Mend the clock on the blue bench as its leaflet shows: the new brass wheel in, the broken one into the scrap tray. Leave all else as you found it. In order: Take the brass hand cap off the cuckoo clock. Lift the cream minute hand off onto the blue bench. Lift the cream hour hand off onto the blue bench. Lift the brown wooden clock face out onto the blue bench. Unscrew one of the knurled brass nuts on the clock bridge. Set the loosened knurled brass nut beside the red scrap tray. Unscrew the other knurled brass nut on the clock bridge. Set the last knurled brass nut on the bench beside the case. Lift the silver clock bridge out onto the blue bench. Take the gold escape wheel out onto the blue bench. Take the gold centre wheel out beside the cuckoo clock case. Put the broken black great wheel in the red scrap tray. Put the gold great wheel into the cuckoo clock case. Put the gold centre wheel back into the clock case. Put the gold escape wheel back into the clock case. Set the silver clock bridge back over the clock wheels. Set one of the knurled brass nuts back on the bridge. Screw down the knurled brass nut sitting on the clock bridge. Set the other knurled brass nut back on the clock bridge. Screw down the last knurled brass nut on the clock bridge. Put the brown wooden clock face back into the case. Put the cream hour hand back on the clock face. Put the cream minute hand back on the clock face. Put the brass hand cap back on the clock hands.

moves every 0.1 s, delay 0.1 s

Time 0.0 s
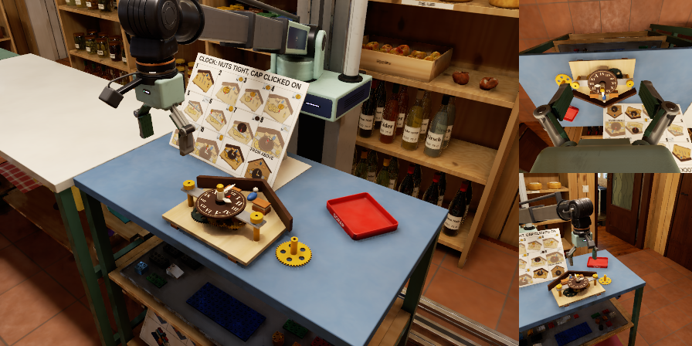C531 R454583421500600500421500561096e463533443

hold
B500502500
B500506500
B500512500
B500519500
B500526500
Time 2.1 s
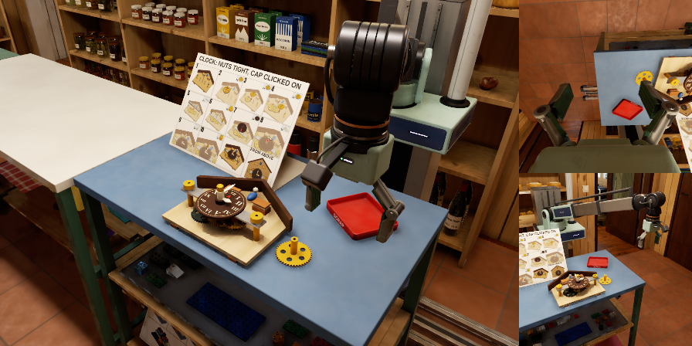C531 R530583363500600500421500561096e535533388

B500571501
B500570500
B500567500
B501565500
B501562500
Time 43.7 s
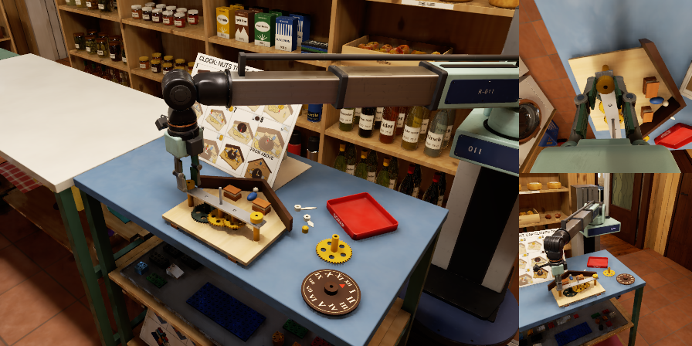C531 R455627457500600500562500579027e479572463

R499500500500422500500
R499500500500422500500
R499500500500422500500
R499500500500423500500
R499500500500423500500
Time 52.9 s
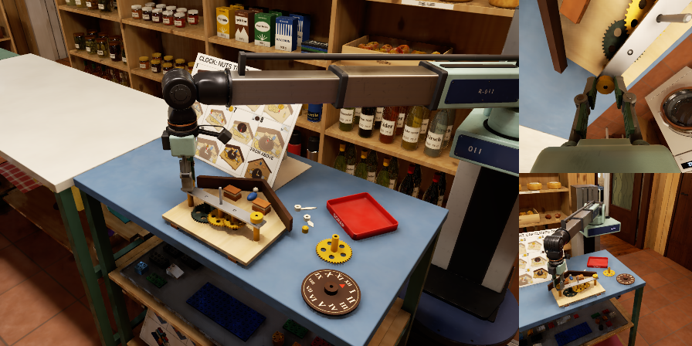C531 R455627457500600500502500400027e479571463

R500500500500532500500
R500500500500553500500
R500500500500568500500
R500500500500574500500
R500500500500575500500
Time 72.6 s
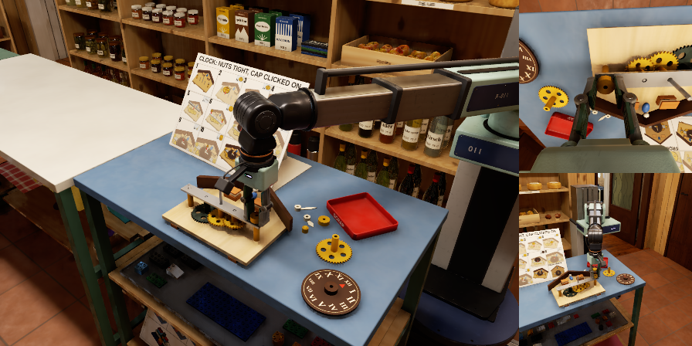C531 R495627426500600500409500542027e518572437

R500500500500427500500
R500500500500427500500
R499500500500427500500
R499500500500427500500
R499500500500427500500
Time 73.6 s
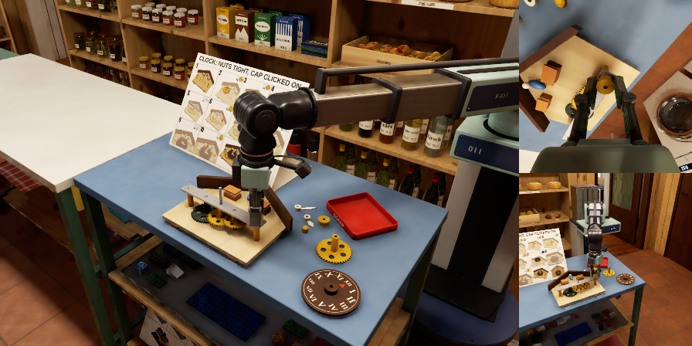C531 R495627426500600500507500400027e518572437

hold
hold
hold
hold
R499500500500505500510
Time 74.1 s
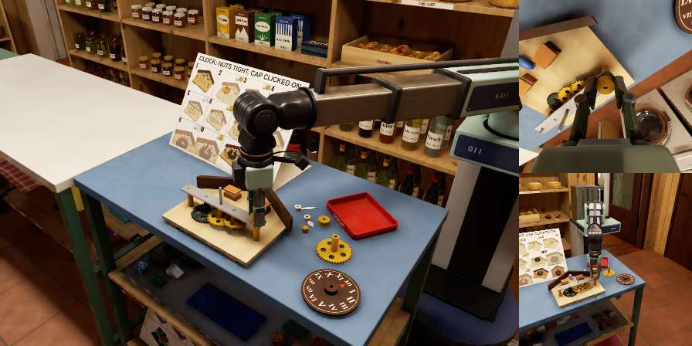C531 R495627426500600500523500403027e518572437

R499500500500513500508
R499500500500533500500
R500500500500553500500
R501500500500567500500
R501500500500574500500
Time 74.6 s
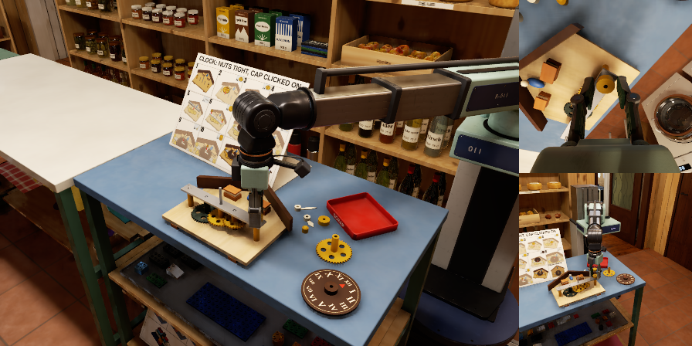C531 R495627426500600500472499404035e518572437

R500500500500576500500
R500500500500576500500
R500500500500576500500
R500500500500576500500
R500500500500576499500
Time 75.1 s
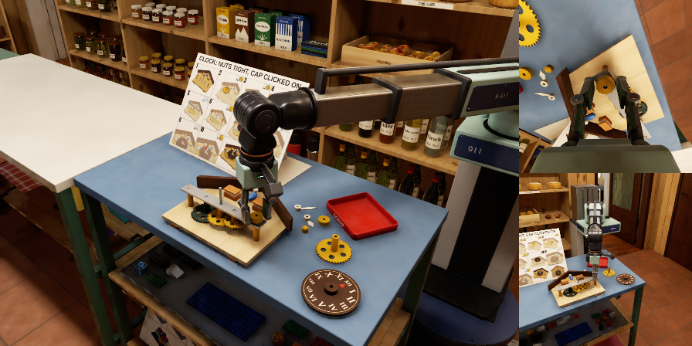C531 R495627426499600500404499471035e518572437

R500500500500576499500
R500500500500576500500
R500500500500577500500
R500500500500577500500
R500500500500576500500
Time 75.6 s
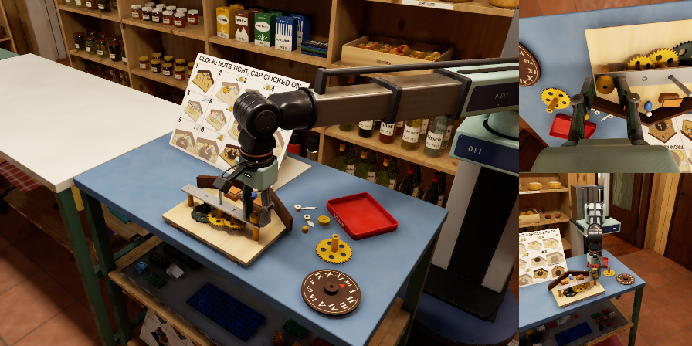C531 R495627426500600500431500572035e518572437

R500500500500576500500
R500500500500576500500
R500500500500576500500
R500500500499576500500
R500500500499577500500
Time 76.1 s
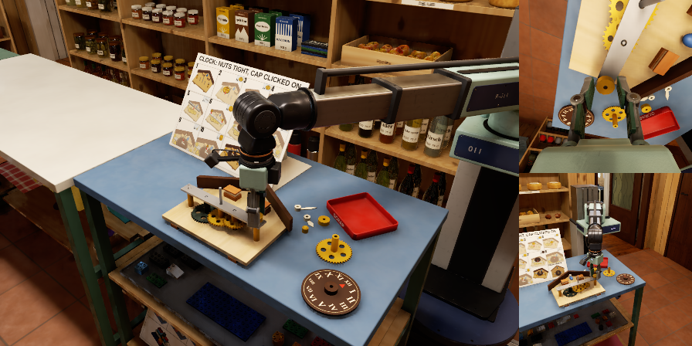C531 R495627426500600500544500590035e518572437

R500500500500577500500
R500500500500576500500
R500500500500576500500
R500500500500576500500
R500500500500576500500
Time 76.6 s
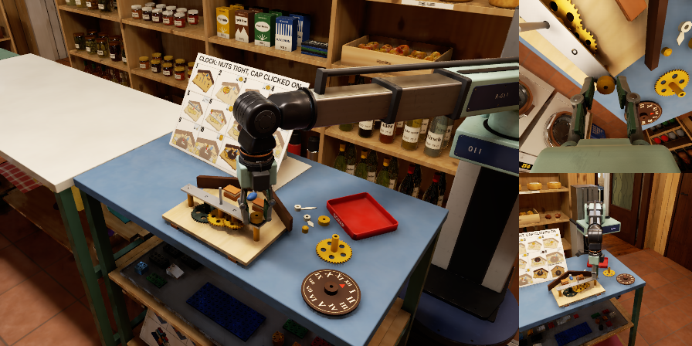C531 R495627426500600500600500501035e518572437

R500500500500576500500
R500500500500573500486
R500500500500552500500
R500500500500528500500
hold
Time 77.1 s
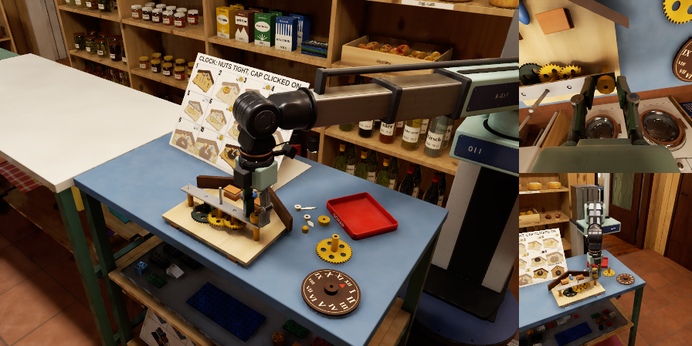C531 R495627426500600500565500424027e518572437

hold
R500500500500501500500
R500500500500501500491
hold
R500500500500500500500
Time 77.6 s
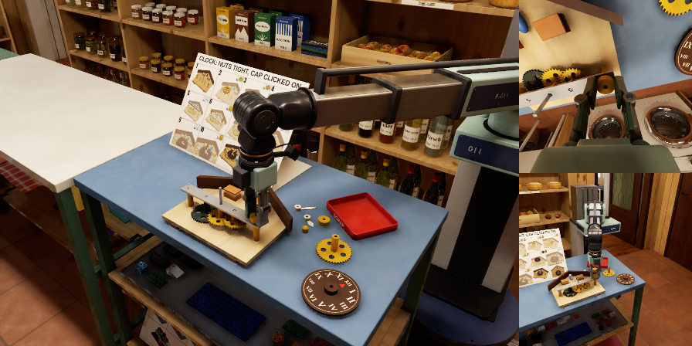C531 R495627426500600500563500422027e518572437

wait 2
R500500500500475500500
R500500500500450500500
R500500500500431500500
R500500500500425500500
R500500500500423500500
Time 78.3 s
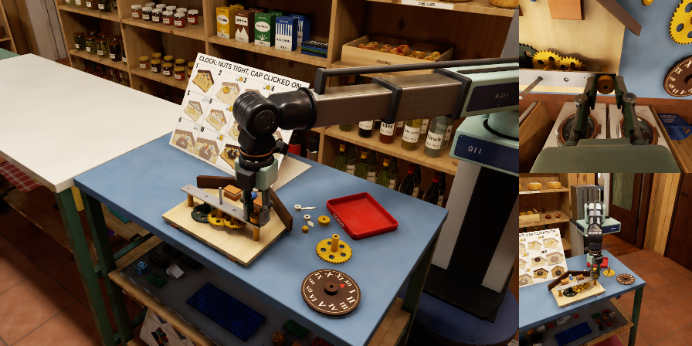C531 R495627426500600500594500466027e518572437

R500500500500423500500
R500500500500423500500
R499500500500423500500
R499500500500422500500
R499500500500422500500
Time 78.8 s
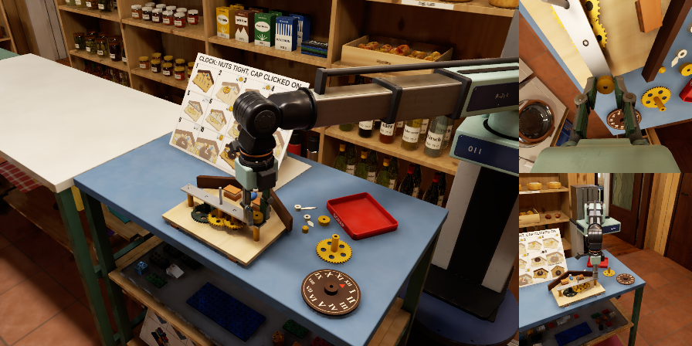C531 R495627426500600500579500561027e518572437

R499500500500423500500
R499500500500423500500
R499500500500423500500
R499500500500422500500
R499500500500422500500
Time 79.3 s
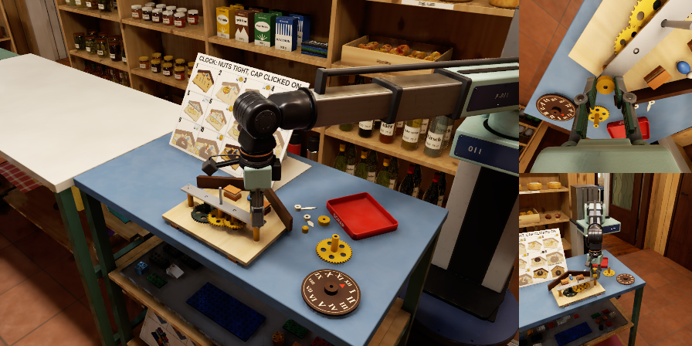C531 R495627426500600500479500598027e518572437

R499500500500422500500
R499500500500423500500
R499500500500423500500
R499500500500423500500
R499500500500422500500
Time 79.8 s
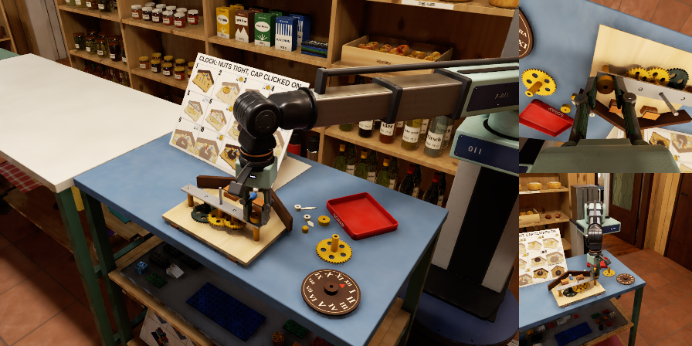C531 R495627426500600500401500513027e518572437

R500500500500422500500
R500500500500422500500
R500500500500423500500
R500500500500423500500
R500500500500423500500
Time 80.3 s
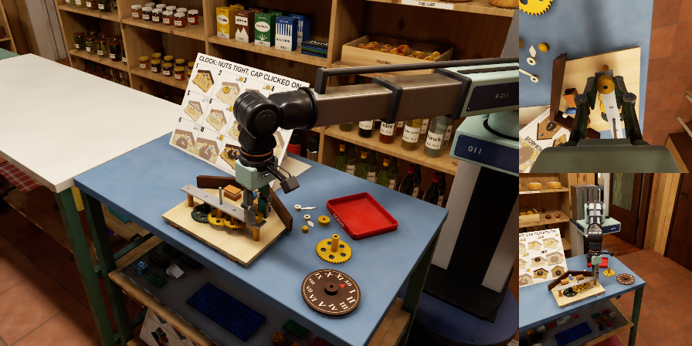C531 R495627426500600500437500423027e518572437

R500500500500427500500
R500500500500447500500
R500500500500471500500
hold
hold
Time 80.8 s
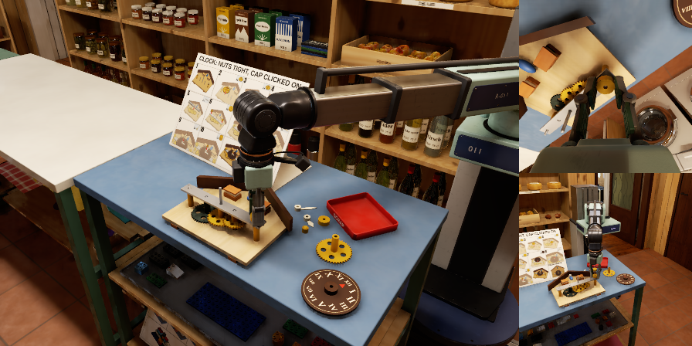C531 R495627426500600500520500402027e518572437

hold
hold
R500500500500504500510
R500500500500512500508
R500500500500532500500
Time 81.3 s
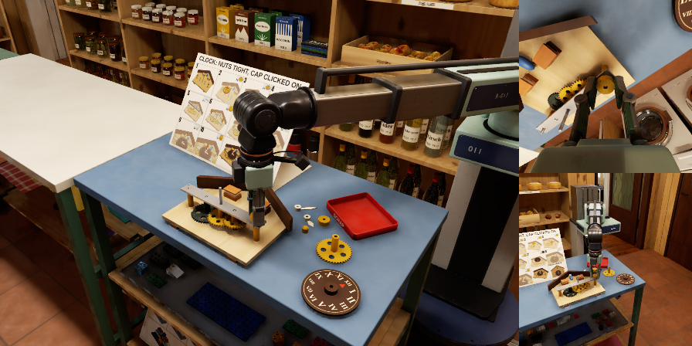C531 R495627426500600500518500402027e518572437

R500500500500553500500
R500500500500568500500
R500500500500574500500
R500500500500575500500
R500500500500576500500
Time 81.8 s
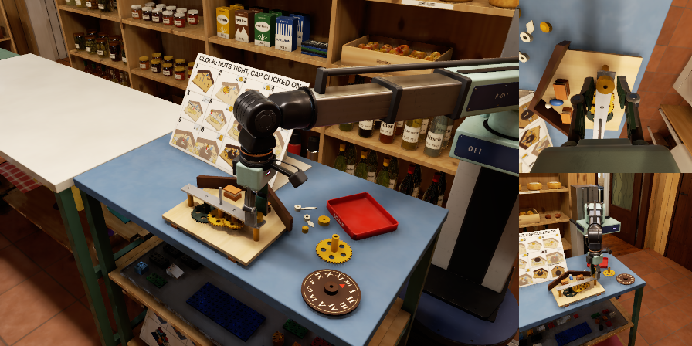C531 R495627426500600500434500425035e518572437

R500500500500576500500
R500500500500576500500
R500500500500576500500
R500500500500577500500
R500500500499577500500
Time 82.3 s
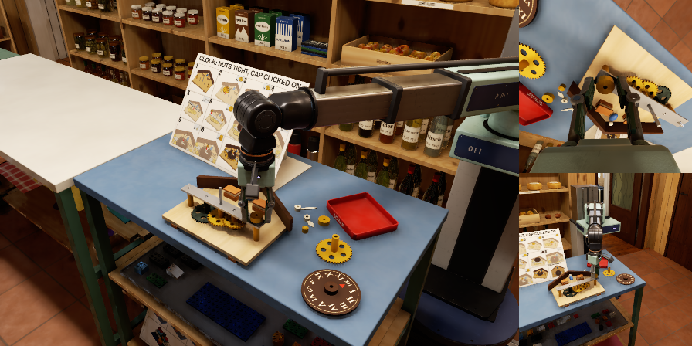C531 R495627426500600500403500525035e518572437

R500500500499576500500
R500500500499576500500
R500500500500576500500
R500500500500576499500
R500500500500576499500
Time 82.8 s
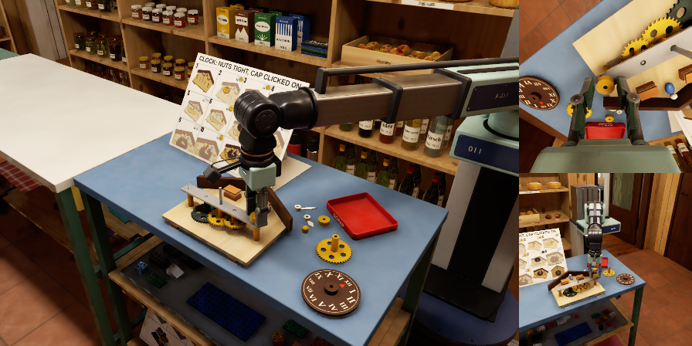C531 R495627426500600500479500598035e518572437

R500500500500577500500
R500500500500577500500
R500500500500576500500
R500500500500576500500
R500500500500576500500
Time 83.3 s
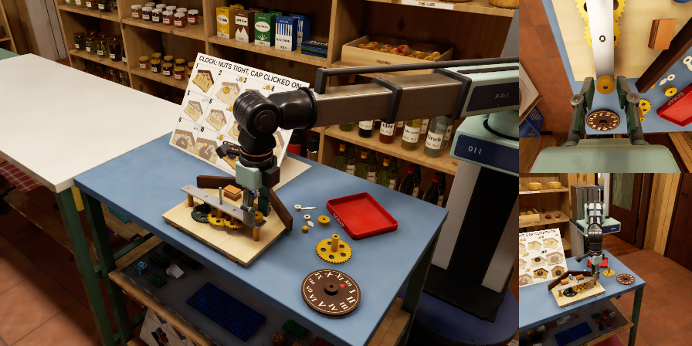C531 R495627426500600500578500562035e518572437

R500500500500576500500
R500500500500576500500
R500500500500577500500
R500500500500577500500
R500500500500572500486
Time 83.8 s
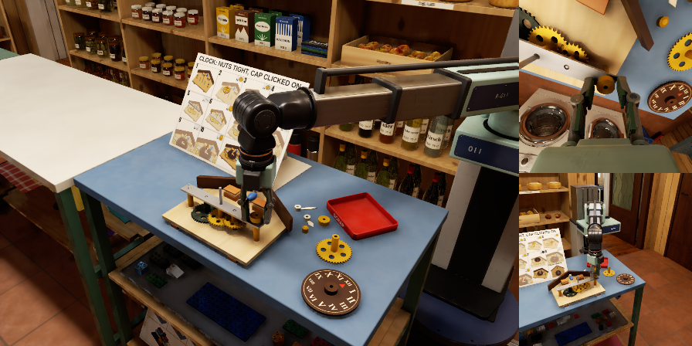C531 R495627426500600500595500468035e518572437

R500500500500552501500
hold
hold
R500500500500503500500
R500500500500501500492
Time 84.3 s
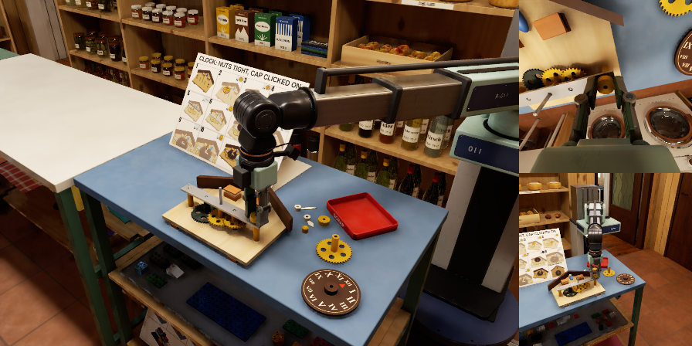C531 R495627426500600500563500422027e518572437

hold
hold
R500500500500475500500
R500500500500450500500
R500500500500431500500
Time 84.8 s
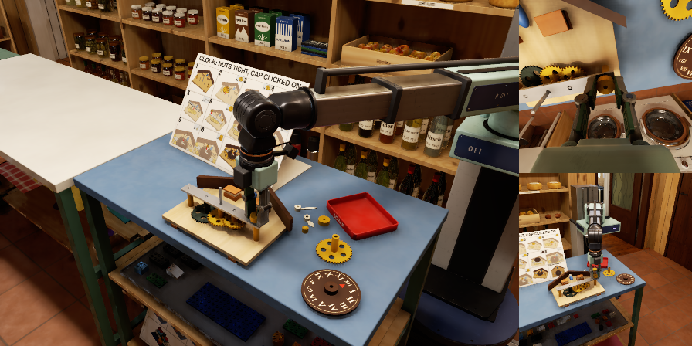C531 R495627426500600500579500438026e518572437

R500500500500425500500
R500500500500423500500
R500500500500423500500
R500500500500423500500
R499500500500423500500
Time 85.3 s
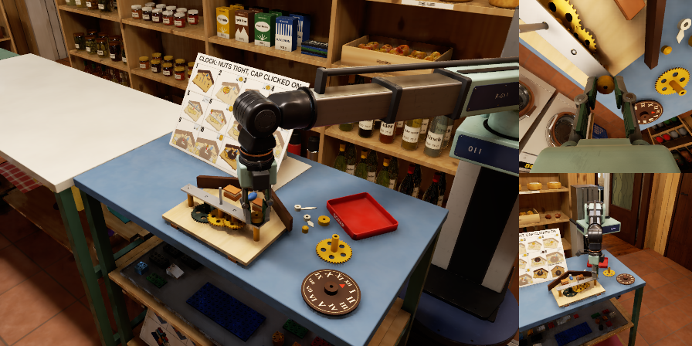C531 R495627426500600500591500542026e518572437

R499500500500422500500
R499500500500422500500
R499500500500422501500
R499500500500423501500
R499500500500423501500
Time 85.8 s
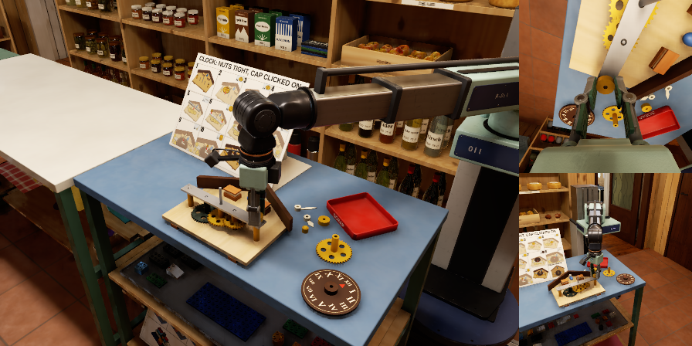C531 R495627426500600500512500599026e518572437

R499500500500423500500
R499500500500422500500
R499500500500422500500
R499500500500423500500
R499500500500423500500
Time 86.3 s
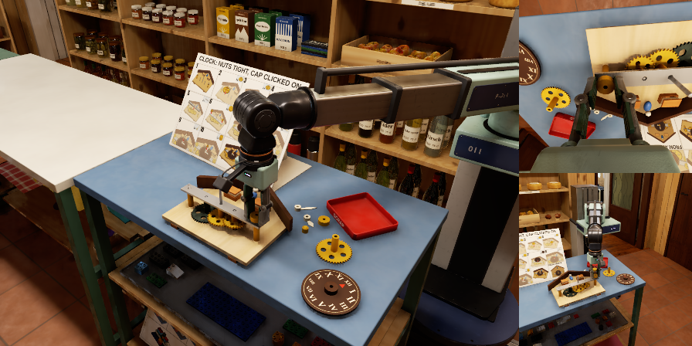C531 R495627426500600500411500545026e518572437

R499500500500423500500
R500500500500422500500
R500500500500422500500
R500500500500422500500
R500500500500423500500
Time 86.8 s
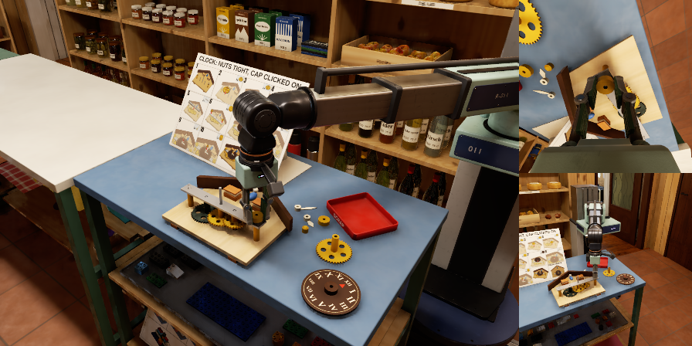C531 R495627426500600500421500439026e518572437

R500500500500423500500
R500500500500423500500
R500500500500427500500
R500500500500447500500
R500500500500471500500
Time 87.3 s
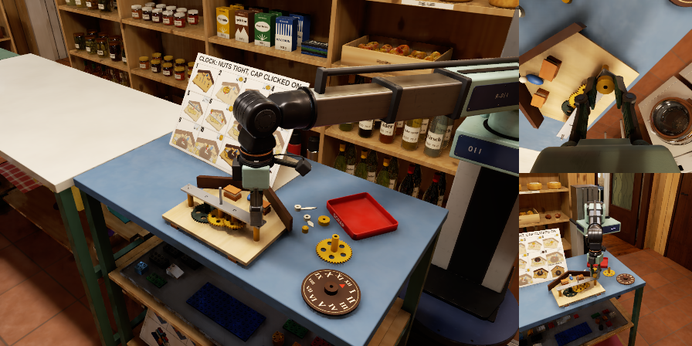C531 R495627426500600500513500401026e518572437

hold
hold
hold
hold
R500500500500504500510
R500500500500512500509
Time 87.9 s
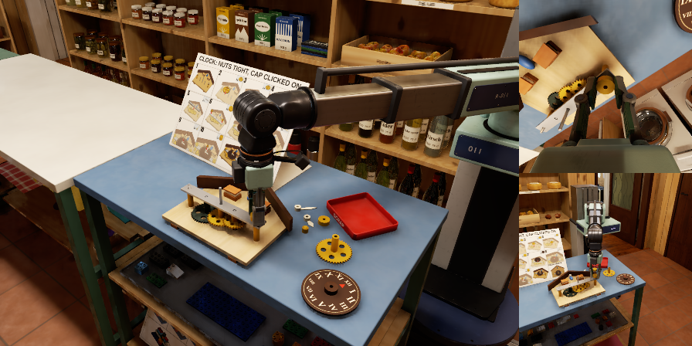C531 R495627426500600500521500402026e518572437

R500500500500532500500
R500500500500553500500
R500500500500568500500
R500500500500574500500
R500500500500575500500
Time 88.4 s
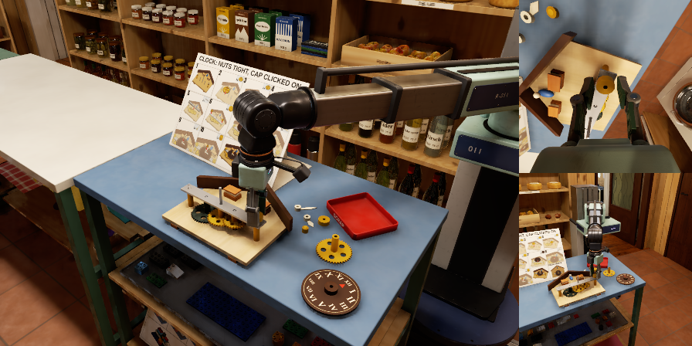C531 R495627426500600500452500412035e518572437

R500500500500576500500
R500500500500576500500
R500500500500576500500
R500500500500576500500
R500500500500576500500
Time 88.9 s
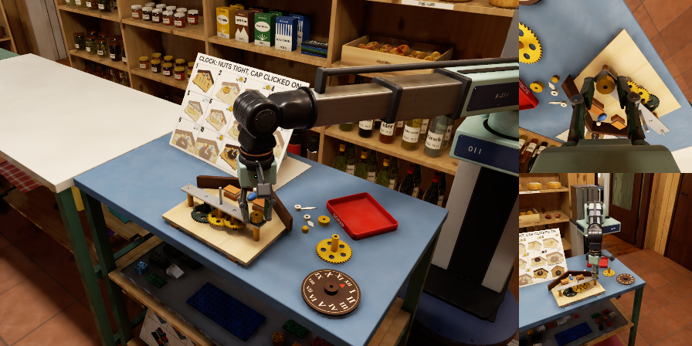C531 R495627426500600500400500503035e518572437

R500500500500577500500
R500500500500577500500
R500500500500576500500
R500500500500576500500
R500500500500576500500
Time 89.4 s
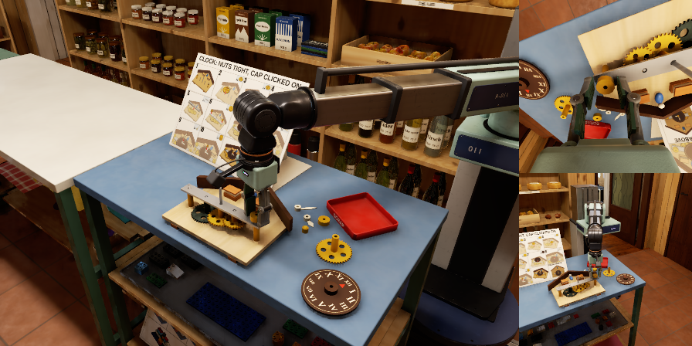C531 R495627426500600500458500591035e518572437

R500500500500576500500
R500500500500576500500
R500500500500576500500
R500500500499577500500
R500500500499577500500
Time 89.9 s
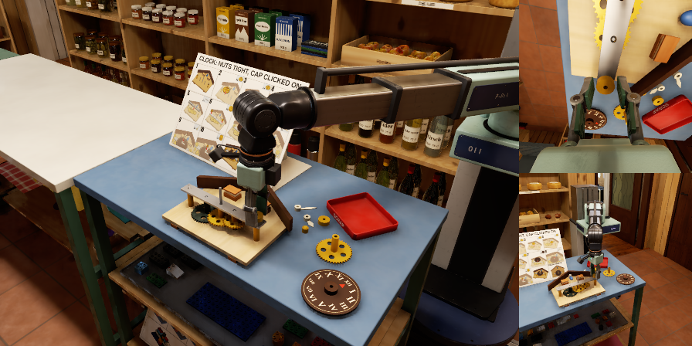C531 R495627426500600500553500585035e518572437

R500500500500577500500
R500500500500576500500
R500500500500576500500
R500500500500576500500
R500500500500576500500
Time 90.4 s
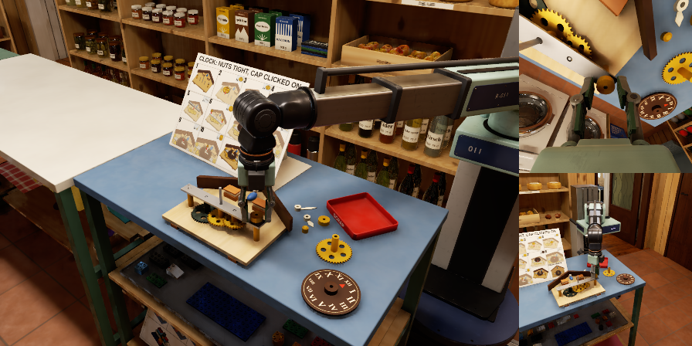C531 R495627426500600500599500490035e518572437

R500500500500572500485
R500500500500552500500
hold
R500500500500511500500
hold
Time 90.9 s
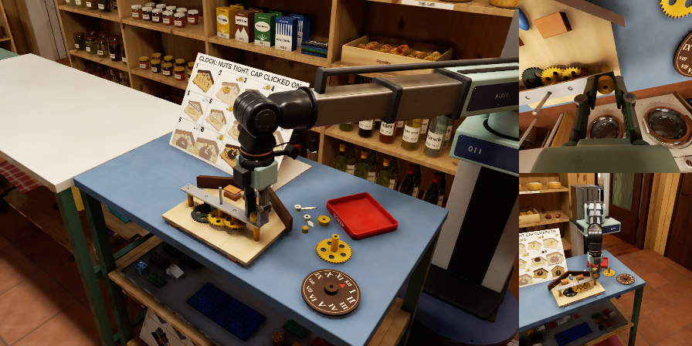C531 R495627426500600500564500423027e518572437

R500500500500501500492
hold
hold
R500500500500475500500
R500500500500450500500
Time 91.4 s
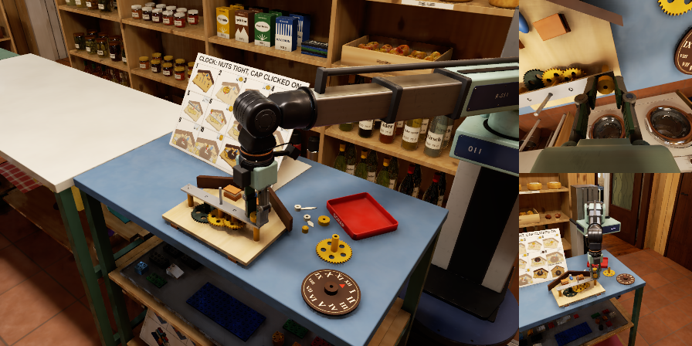C531 R495627426500600500564500423026e518572437

R500500500500431500500
R500500500500425500500
R500500500500423500500
R500500500500423500500
R500500500500423500500
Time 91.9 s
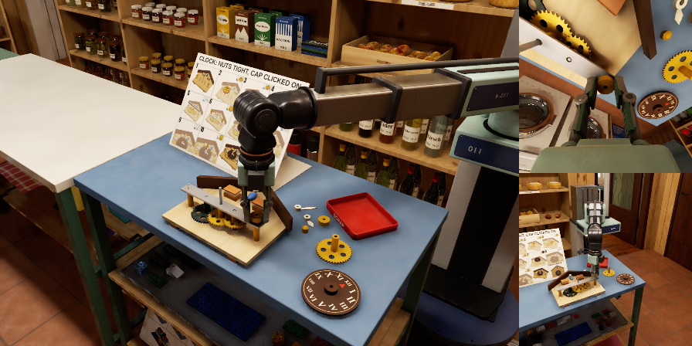C531 R495627426500600500598500521026e518572437

R500500500500423500500
R500500500500422500500
R500500500500422500500
R500500500500422500500
R500500500500423500500
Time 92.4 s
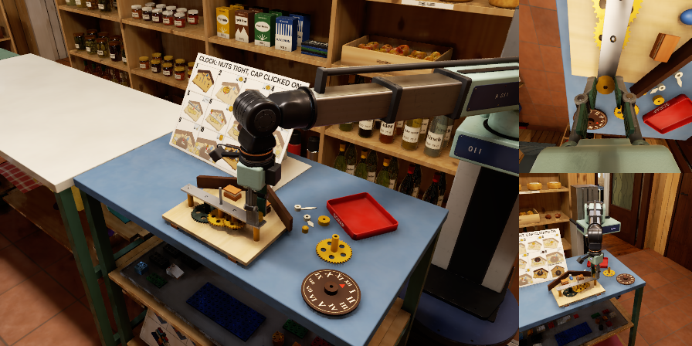C531 R495627426500600500534500594026e518572437

R500500500500423500500
R500500500500423500500
R500500500500422500500
R500500500500422500500
R500500500500422500500
